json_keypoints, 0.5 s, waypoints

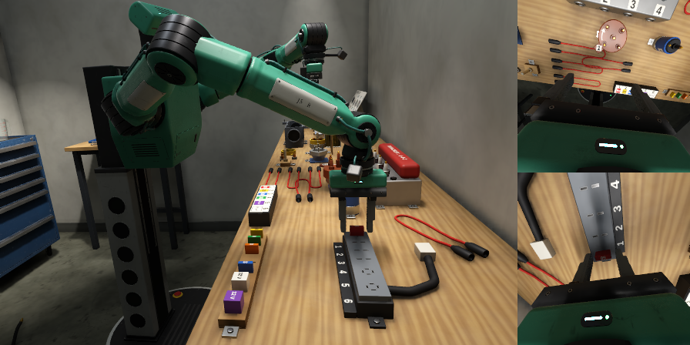R 666 -443 61, -1 0 -100, -100 -1 1, 44. L 588 19 297, 0 0 -100, 0 -100 0, 110. Base. Camera 580 -1149 377, -16 95 -26, 99 15 -7
{"right": {"points": [666.6, -443.3, 181.1, 697.8, -443.2, 60.9, 634.0, -443.6, 61.3]}, "left": {"points": [588.5, 19.1, 417.2, 588.4, -45.7, 297.1, 588.3, 84.3, 297.4]}, "base": [0.0, 0.0, 0.000]}

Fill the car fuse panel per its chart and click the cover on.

{"right": {"points": [629.8, -438.2, 216.6, 660.8, -438.1, 96.3, 597.0, -438.4, 96.8]}, "left": {"points": [589.5, 18.6, 416.4, 589.1, -46.1, 296.2, 589.1, 83.9, 296.5]}, "base": [-0.1, -0.1, 0.000]}
